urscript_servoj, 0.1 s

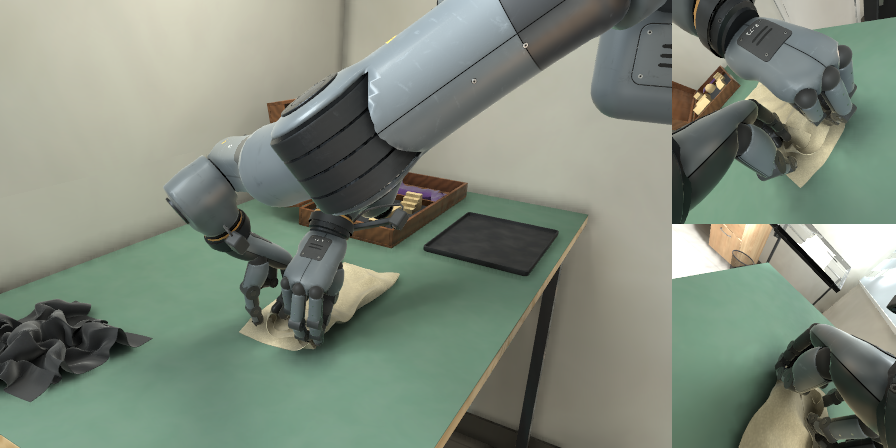R joints 78 14 -126 75 7 8 73, 423 142 803, 0 1 -100, -7 100 1, 0, tips 19 48 120, 24 56 124, 6 55 124, -14 43 56. L joints 37 38 -53 76 90 -67 -80, 514 133 801, 0 3 -100, 30 95 3, 24, tips 17 -26 124, 25 -67 125, 6 -67 124, -13 -40 67. Torso joints 762. Base. Camera 42 745 1224, 48 -81 -34, -85 -52 4
servoj([1.3691, 0.2426, -2.2066, 1.3070, 0.1212, 0.1370, 1.2659]) # right
rq_move(255) # right
set_thumb([0.019, 0.048, 0.120]) # right
set_index([0.024, 0.056, 0.124]) # right
set_middle([0.006, 0.055, 0.124]) # right
set_ring([-0.014, 0.043, 0.056]) # right
servoj([0.6482, 0.6625, -0.9323, 1.3318, 1.5738, -1.1737, -1.4012]) # left
rq_move(191) # left
set_thumb([0.017, -0.026, 0.124]) # left
set_index([0.025, -0.067, 0.125]) # left
set_middle([0.006, -0.067, 0.124]) # left
set_ring([-0.013, -0.040, 0.067]) # left
set_torso([0.762])
set_base([0.000, 0.000, 0.0000])

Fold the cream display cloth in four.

set_thumb([0.021, 0.064, 0.112]) # right
set_index([0.023, 0.043, 0.119]) # right
set_middle([0.006, 0.043, 0.118]) # right
set_ring([-0.013, 0.043, 0.056]) # right
servoj([0.6483, 0.6714, -0.9461, 1.3624, 1.5401, -1.1609, -1.3519]) # left
rq_move(190) # left
set_index([0.026, -0.067, 0.125]) # left
set_middle([0.006, -0.067, 0.125]) # left
set_base([0.000, 0.000, -0.0001])
